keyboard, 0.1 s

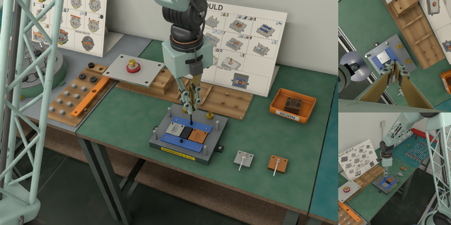R -1 764 767, 0 100 0, 91 0 41, 3. Base. Camera 1672, -7 72 70, 100 9 0

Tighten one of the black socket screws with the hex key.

> a1 e9 x3
